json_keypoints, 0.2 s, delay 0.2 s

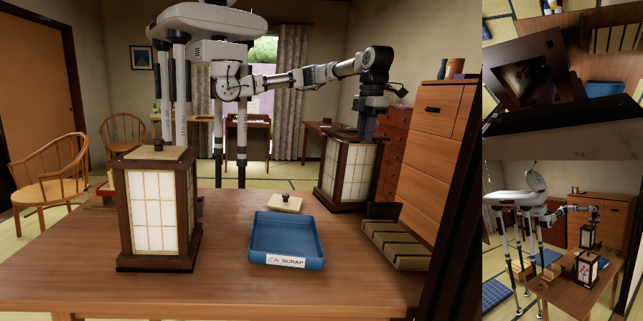R 732 225 254, -2 1 -100, 92 -40 -2, 29. Base. Camera 1209 -497 386, -83 49 -27, 50 86 3
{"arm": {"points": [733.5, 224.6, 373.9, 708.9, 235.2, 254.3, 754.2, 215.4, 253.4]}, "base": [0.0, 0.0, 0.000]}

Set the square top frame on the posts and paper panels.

{"arm": {"points": [733.9, 224.4, 365.0, 722.7, 229.2, 245.2, 741.0, 221.2, 244.8]}, "base": [-0.1, -0.1, 0.000]}
